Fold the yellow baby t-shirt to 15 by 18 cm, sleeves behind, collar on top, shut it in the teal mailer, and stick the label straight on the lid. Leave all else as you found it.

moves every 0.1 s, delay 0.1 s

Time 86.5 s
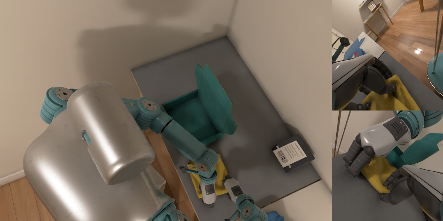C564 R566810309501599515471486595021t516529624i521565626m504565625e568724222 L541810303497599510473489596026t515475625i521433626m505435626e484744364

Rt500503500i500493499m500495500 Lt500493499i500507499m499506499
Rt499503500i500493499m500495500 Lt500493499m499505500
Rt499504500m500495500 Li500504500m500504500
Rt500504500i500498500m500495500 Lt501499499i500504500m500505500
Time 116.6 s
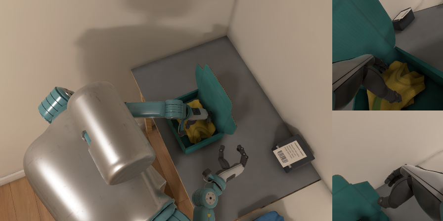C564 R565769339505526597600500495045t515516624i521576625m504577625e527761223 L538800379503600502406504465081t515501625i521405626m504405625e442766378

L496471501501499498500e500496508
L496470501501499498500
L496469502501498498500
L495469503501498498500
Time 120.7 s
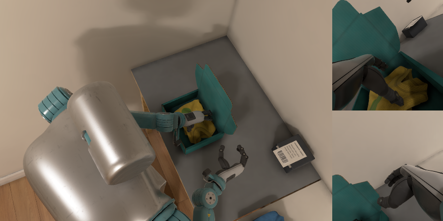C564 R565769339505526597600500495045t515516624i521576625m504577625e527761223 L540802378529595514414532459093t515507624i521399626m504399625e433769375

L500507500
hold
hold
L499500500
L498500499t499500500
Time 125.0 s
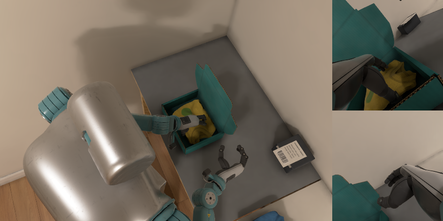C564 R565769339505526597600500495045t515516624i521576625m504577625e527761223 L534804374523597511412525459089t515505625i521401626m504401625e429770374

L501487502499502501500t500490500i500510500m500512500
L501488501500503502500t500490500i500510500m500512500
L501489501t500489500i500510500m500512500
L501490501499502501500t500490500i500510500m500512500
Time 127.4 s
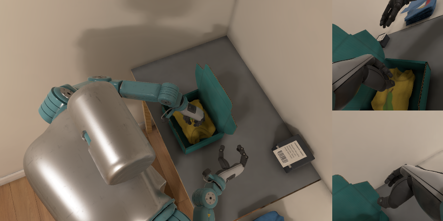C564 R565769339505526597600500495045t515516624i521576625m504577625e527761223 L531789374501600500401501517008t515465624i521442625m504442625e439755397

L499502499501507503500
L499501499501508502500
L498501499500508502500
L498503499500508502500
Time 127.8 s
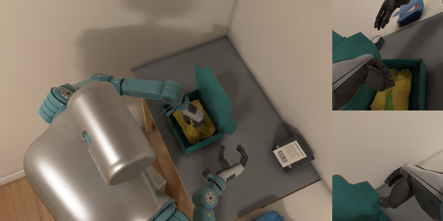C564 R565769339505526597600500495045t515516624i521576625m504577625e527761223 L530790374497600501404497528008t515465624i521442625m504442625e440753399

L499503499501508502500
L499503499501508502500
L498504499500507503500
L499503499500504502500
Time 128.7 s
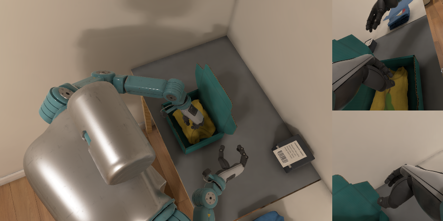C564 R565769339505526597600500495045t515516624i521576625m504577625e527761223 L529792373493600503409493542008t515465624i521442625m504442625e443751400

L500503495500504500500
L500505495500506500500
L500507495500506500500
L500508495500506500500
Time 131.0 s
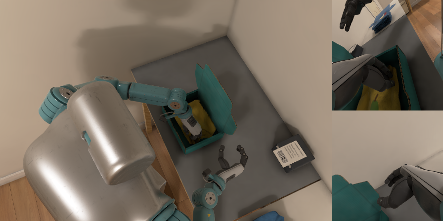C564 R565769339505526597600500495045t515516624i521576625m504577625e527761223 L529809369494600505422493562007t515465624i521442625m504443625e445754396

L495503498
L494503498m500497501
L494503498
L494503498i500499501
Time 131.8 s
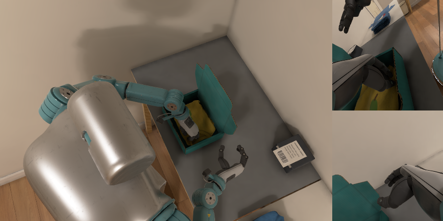C564 R565769339505526597600500495045t515516624i521576625m504577625e527761223 L526809368495600505422493562008t515464624i521441626m504441625e442754397

Li500500499
Lt501501500
hold
Lm500499501
Lt501501501
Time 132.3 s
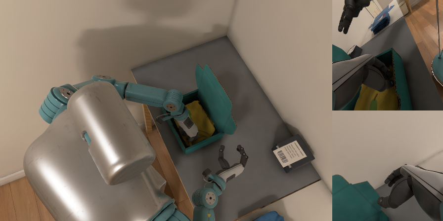C564 R565769339505526597600500495045t515516624i521576625m504577625e527761223 L526809367495600505422493562008t515465624i521441625m504441625e442754397

Li500501501
hold
Lt501501500
L498502500m500499501
L499496500
L499490500
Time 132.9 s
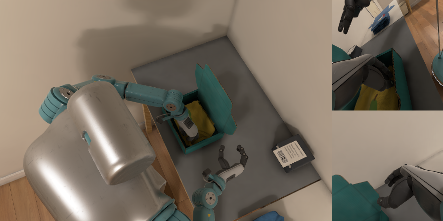C564 R565769339505526597600500495045t515516624i521576625m504577625e527761223 L526809367495600505422493562008t515465624i521442626m504441626e442754397

L500486501t501501500
L501487501m500501499
L501493500t500499500
L500498500t499499500
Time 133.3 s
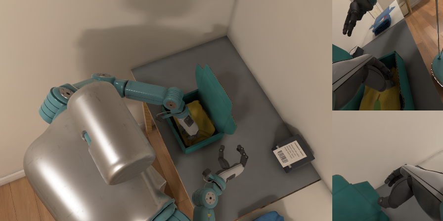C564 R565769339505526597600500495045t515516624i521576625m504577625e527761223 L526804367494600505422492562009t516466624i521442626m504441626e442753398

hold
hold
L501491502499498499500t500503500i500496499m500497500
L502482504499496498500t500509500i500491499m500491500
L503477505499495498500t500514500i500485500m500486500
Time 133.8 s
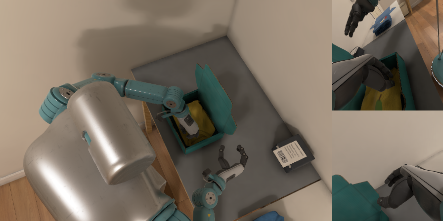C564 R565769339505526597600500495045t515516624i521576625m504577625e527761223 L526802368494600504421493561009t515465624i521442626m504441625e442753399

L503475506498494498500t500513500i500487500m500487500
L503473506498492497500
L503471507498491497500
L503472508498490497500
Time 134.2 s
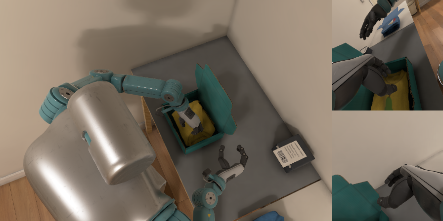C564 R565769339505526597600500495045t515516624i521576625m504577625e527761223 L527791370498600501416497553037t515479624i521427625m504427625e440751401

L503473508499488496500
L503474507499486496500
L503475508499486496500
L503476508499485495500
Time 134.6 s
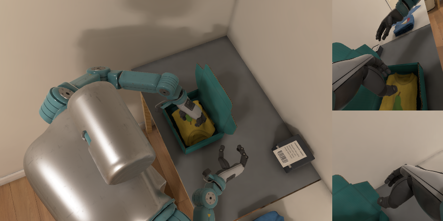C564 R565769339505526597600500495045t515516624i521576625m504577625e527761223 L529779373503600499407503538039t515480624i521426625m504426625e439749403

L503476508499485495500
L502477508499485496500
L503476508499485496500
L504476507499484495500
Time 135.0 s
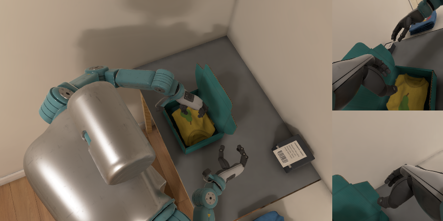C564 R565769339505526597600500495045t515516624i521576625m504577625e527761223 L530769377510599499402510516039t515480624i521426625m504426625e438749404

L504475508499484495500
L504475508500485495500
L504475507501486494500
L505476506502487494500
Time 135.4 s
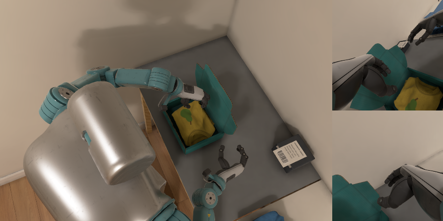C564 R565769339505526597600500495045t515516624i521576625m504577625e527761223 L532758380518598501402518493039t515480624i521426625m504426625e440749403

L505476507502487495500
L505477507502488495500
L505478506502489495500
L505480505501490495500
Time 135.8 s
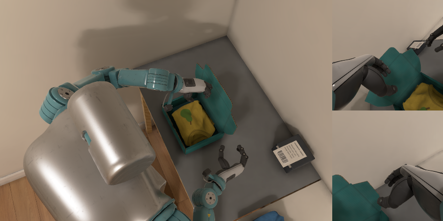C564 R565769339505526597600500495045t515516624i521576625m504577625e527761223 L535748384525597508407526475039t515480624i521426625m504426625e446748402

L505482504501491496500
L504484503501492497500
L503487503501493497500
L502493502501496498500
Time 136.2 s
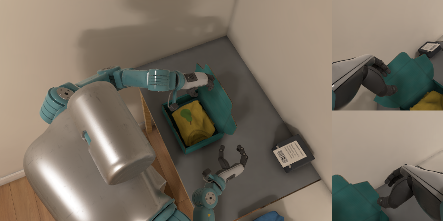C564 R565769339505526597600500495045t515516624i521576625m504577625e527761223 L537739386530595513413532463039t515480624i521426625m504426625e452746401

hold
hold
L503497501
L506494503
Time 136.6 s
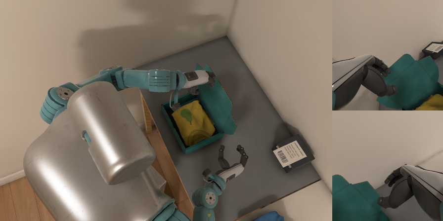C564 R565769339505526597600500495045t515516624i521576625m504577625e527761223 L537738386531594515415534460039t515480624i521426625m504426625e453745401

L509493504
L510493504
L511493505
L512494506
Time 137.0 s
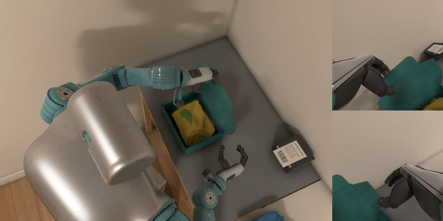C564 R565769339505526597600500495045t515516624i521576625m504577625e527761223 L541735388531594515415534460039t515480624i521426625m504426625e456743401

L514497507
L516499508
L517502509
L517503508
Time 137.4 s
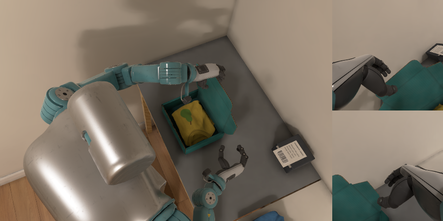C564 R565769339505526597600500495045t515516624i521576625m504577625e527761223 L547733391530594515415534460039t515480624i521426625m504426625e460741401

L513505506
L508506503
L503510502
L501513501e494504500
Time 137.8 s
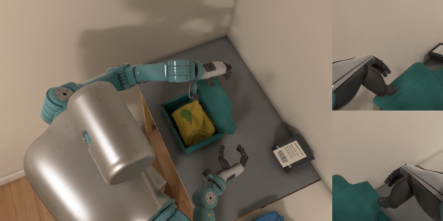C564 R565769339505526597600500495045t515516624i521576625m504577625e527761223 L552735393530594515415534460039t515480624i521426625m504426625e462740400

L500515501
L500515500
L500514500
L500512500
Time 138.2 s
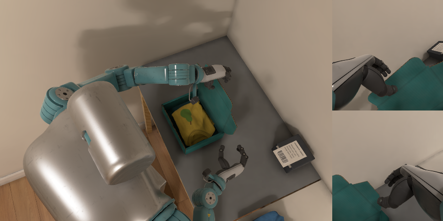C564 R565769339505526597600500495045t515516624i521576625m504577625e527761223 L553741393531594515415534460039t515480624i521426625m504426625e459743400

L500507500
hold
L500500500
hold
Lt500496500i500502500m500503500
Lt500494500i500504500m500505500
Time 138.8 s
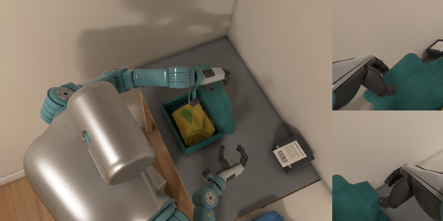C564 R565769339505526597600500495045t515516624i521576625m504577625e527761223 L553745393531594515415534460039t515480624i521426625m504426625e458744399

Lt500494500m500505500
Lt500495500i500504500m500505500
Lt500496500i500504500m500505500
Lt500496500i500504500m500505500
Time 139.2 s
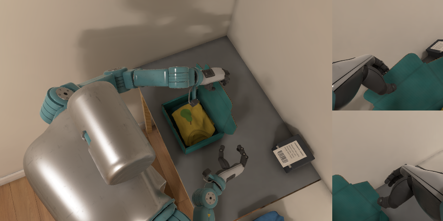C564 R565769339505526597600500495045t515516624i521576625m504577625e527761223 L553745393531594515415534460029t515474624i521430625m504431625e458744399

Lt500496500i500504500m500505500
Lt500496500i500504500m500505500
Lt500496500i500504500m500505500
Lt500496500i500504500m500505500
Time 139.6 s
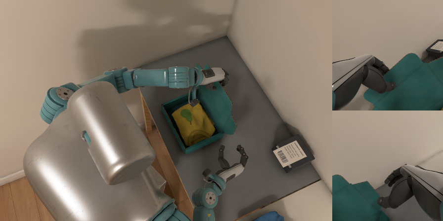C564 R565769339505526597600500495045t515516624i521576625m504577625e527761223 L553745393531594515415534460018t515470624i521435625m504437625e458744399

Lt500495500i500504500m500505500
Lt500495500i500504500m500505500
Lt500495500i500504500m500505500
Lt500495500i500504500m500505500
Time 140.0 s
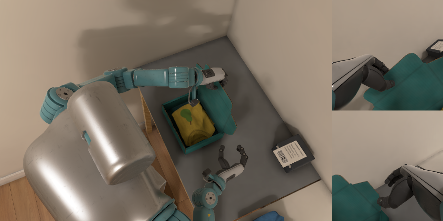C564 R565769339505526597600500495045t515516624i521576625m504577625e527761223 L553744393531594515415534460008t515464625i521440625m504443626e458744399

Lt500495500i500504500m500505500
Lt500500499i500505500m500501499
Li500505500
Li500505500m500500499
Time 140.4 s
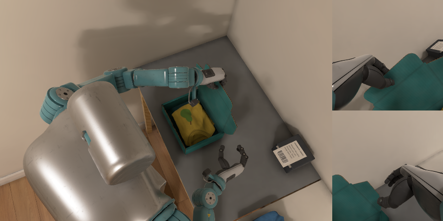C564 R565769339505526597600500495045t515516624i521576625m504577625e527761223 L553744393531594515415534460001t515462625i521445625m504446626e458744399

Lt500492498i500501499m500503499
Lt501486497i500503498m500505499
Lt501483495i499506497m500506498
Lm501507497
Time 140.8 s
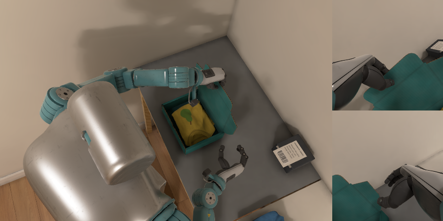C564 R565769339505526597600500495045t515516624i521576625m504577625e527761223 L553745393531594515415534460000t515461624i521446625m504446626e458744399

Lt501487495i499508496
hold
hold
hold
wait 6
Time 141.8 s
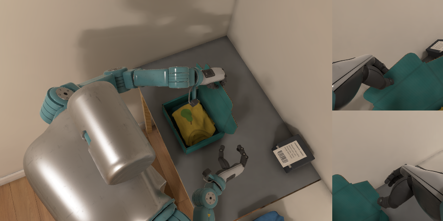C564 R565769339505526597600500495045t515516624i521576625m504577625e527761223 L553745393531594515415534460000t516460624i521446625m505446626e458744399

Lt502488496i500508497m500508496
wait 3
L499500500501500498500
L498500499502500495500
L497501499503499493500
L496502498504500493500
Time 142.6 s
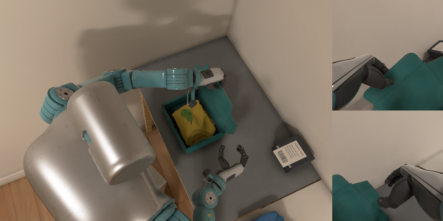C564 R565769339505526597600500495045t515516624i521576625m504577625e527761223 L552745393535592516417539461000t516460624i522446625m504447626e456745399

L496502498504500492500
L496502497504500490500
L495502498505500490500
L495503498505500489500
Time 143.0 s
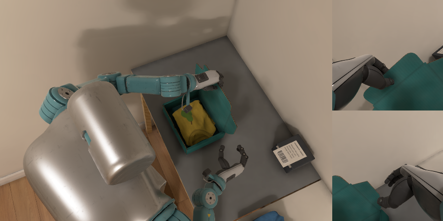C564 R565769339505526597600500495045t515516624i521576625m504577625e527761223 L551745393546586522423551463000t516460624i522446625m504446626e450750398

L495504498506500489500
L495504497506500489500
L495505498505500488500e480512492
L496506498505500488500e480512491
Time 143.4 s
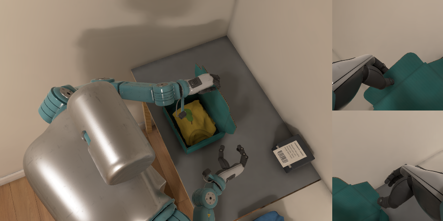C564 R565769339505526597600500495045t515516624i521576625m504577625e527761223 L549745392560575529432566468000t516460624i522445625m504446626e443755395

L496507498506500489500i499508497m500509495e482513488
L496508498506500489500e483514486
L496509499505500489500e483513484
R500500501 L497509499504500490500
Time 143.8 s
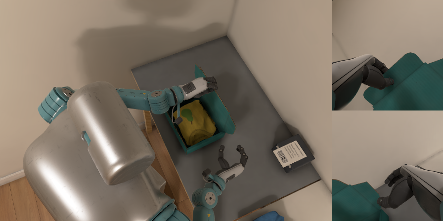C564 R565769339505526597600500495045t515516624i521576625m504577625e527761223 L547746391571561534444579474000t515460624i521445625m504446626e435760391

L498509500504499491500
L498510500504499492500
L499510500503500494500
L500510500502500495500
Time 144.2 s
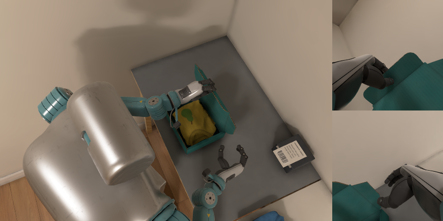C564 R564769339505526597600500495045t515516624i521576625m504577625e527761223 L546747390579549537455587479000t515459624i521445625m503446626e429765384

hold
Lt502490497m501511494
hold
hold
hold
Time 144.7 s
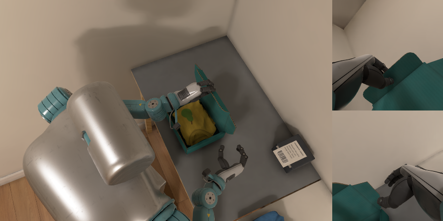C564 R564769339505526597600500495045t515516624i521576625m504577625e527761223 L546748390581545538459589481000t515458624i521444625m503445626e428767381

hold
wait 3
L501508501501499499500
L500509501501499498500
L500509501501500497500
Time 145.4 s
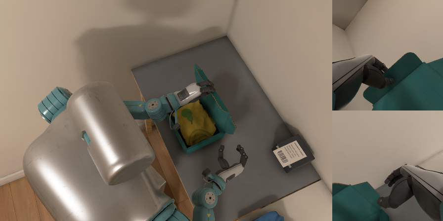C564 R564769339505526597600500495045t515516624i521576625m504577625e527761223 L546748390581543539461590482000t515458624i521444625m503445626e427767380

L500510501501500496500t502492497i499510496m502512494
L500511501502499495500
L500513502502499495500
L501514502502500495500
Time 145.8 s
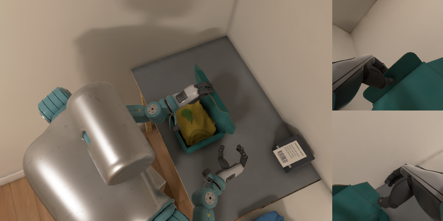C564 R564769339505526597600500495045t515516624i521576625m504577625e527761223 L545749390584536540468593485000t516457624i521444625m503445626e426769375

L501515502502500495500
L501515502502499495500
L501513502502499495500e501499503
L502512502502500494500e503498507
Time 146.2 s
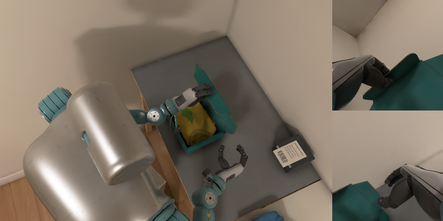C564 R564769339505526597600500495045t515516624i521576625m504577625e527761223 L545752390587526542476596489000t516458624i521445625m504445626e425770372

L501512502503500494500e504497510
L501512502503500494500e505496510
L502511502502500494500
L502511502502500495500t500490497i499507498m501510495
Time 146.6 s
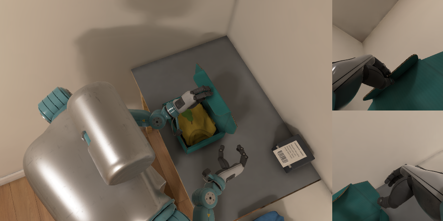C564 R564769339505526597600500495045t515516624i521576625m504577625e527761223 L545754390589515543486599494000t516460624i521446625m504446625e426769375

L502511502502500495500
L503511502502500496500
L503510502501500496500
L502510502501500497500
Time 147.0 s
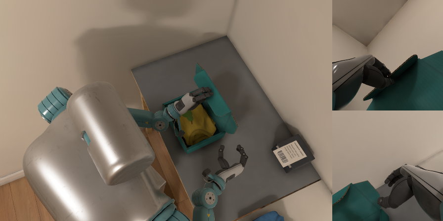C564 R564769339505526597600500495045t515516624i521576625m504577625e527761223 L545756390590505543495600498000t515459624i521445625m504445626e429768378

L502509502501500498500
hold
hold
hold
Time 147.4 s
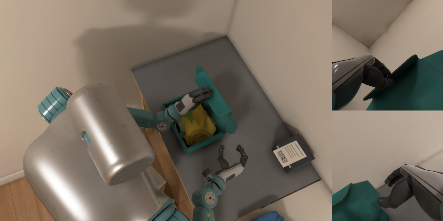C564 R564769339505526597600500495045t515516624i521576625m504577625e527761223 L545756390590500543500600501000t515459624i521445626m504444626e432767379

Lt500495498i500505498m500506497
L501505501t500499500i500501500m500501500
L501504501t500501500i500499500m500499500
L500501501t500502500i500499500m500499500
L500499501499500501500t500503500i500499499m500499499
L500498501t500504500i500499499m500499499
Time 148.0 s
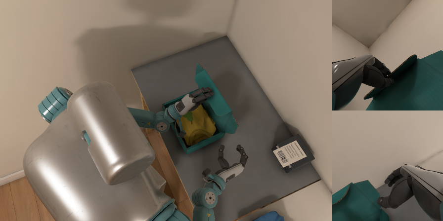C564 R564769339505526597600500495045t515516624i521576625m504577625e527761223 L545756390590501543499600500004t515460624i521441626m503441627e431768379

L500498501t500509500i500494499m501494499
L500498501t500514500i500488498m501489498
L500497501t500518500i499482498m501485498
L499496500t500519500i499478497m501482497
